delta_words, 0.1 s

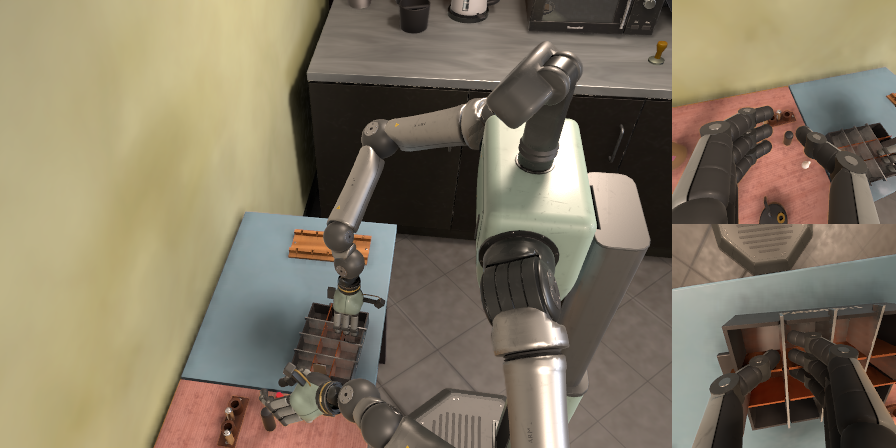R -32 1339 902, -4 99 -12, -23 -13 -96, 9, tips 0 -14 145, 23 13 146, 0 12 147, -23 12 147. L -173 1097 582, -72 58 40, 49 1 87, 26, tips 0 23 145, 23 -21 146, 0 -21 146, -23 -21 146. Base. Camera 2208, -4 72 69, 100 5 0

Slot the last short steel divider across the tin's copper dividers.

R up 2 near 1 open 22t500488500i500511500m500512500r500512500 L right 0 tipaway 0 open 1t500500500i500501500m500500500r500500500 B500500500
